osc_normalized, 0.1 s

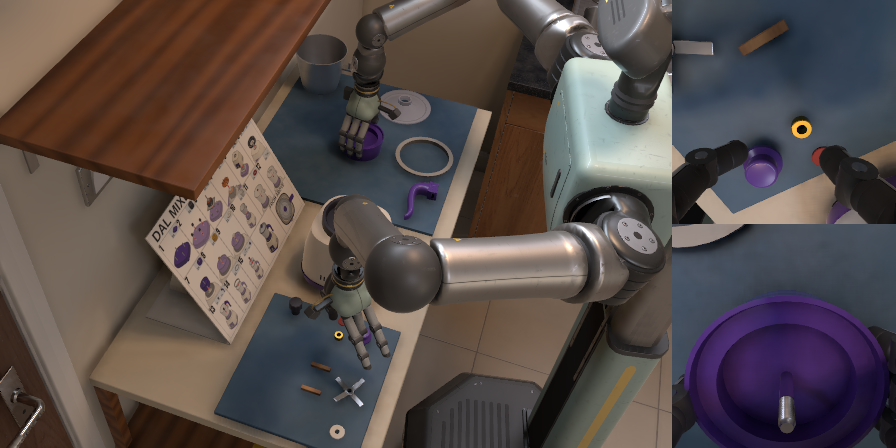R 488 -451 48, 0 -1 -100, 39 92 -1, 98, tips 0 -57 146, 23 54 147, 0 58 147, -23 54 147. L 465 146 80, 0 -1 -100, 70 -72 1, 44, tips 0 32 145, 23 -102 129, 0 -30 146, -23 -102 129. Base. Camera 427 989 1291, 5 -67 -74, -99 -13 5

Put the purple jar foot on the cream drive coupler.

[-0.002, 0.003, 0.005, 0.000, 0.000, 0.000, -0.30, 0.000, 0.009, -0.005, 0.000, -0.019, -0.006, 0.000, -0.018, -0.006, 0.000, -0.018, -0.005, 0.000, 0.000, 0.000, 0.000, 0.000, 0.000, 0.30, 0.000, 0.000, 0.000, 0.000, 0.000, 0.000, 0.000, 0.000, 0.000, 0.000, 0.000, 0.000, 0.000, 0.000, 0.000]
